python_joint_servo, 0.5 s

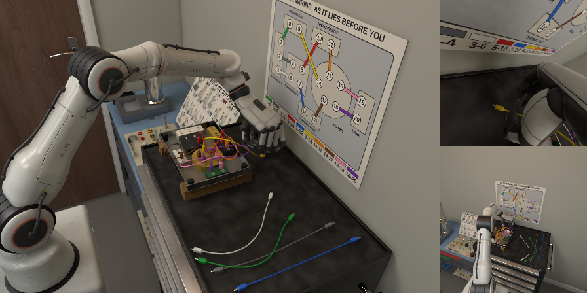R joints -21 38 73 -67 85 63, 733 108 41, -10 -11 -99, 57 -82 3, 8, tips 24 45 155, 25 88 157, 9 62 106, -14 57 94, -31 55 84. Torso joints 527. Base. Camera 238 -651 740, 34 72 -60, 91 -42 0
arm.servo_j([-0.368, 0.669, 1.269, -1.165, 1.488, 1.103])
arm.gripper.move(0.008)
arm.move_thumb(0.024, 0.045, 0.155)
arm.move_index(0.025, 0.088, 0.157)
arm.move_middle(0.009, 0.062, 0.106)
arm.move_ring(-0.014, 0.057, 0.094)
arm.move_little(-0.031, 0.055, 0.084)
torso.move(0.527)
base.move(0.000, 0.000, 0.000)

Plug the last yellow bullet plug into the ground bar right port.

arm.servo_j([-0.371, 0.668, 1.288, -1.165, 1.465, 1.129])
arm.move_ring(-0.014, 0.057, 0.093)
arm.move_little(-0.030, 0.056, 0.084)
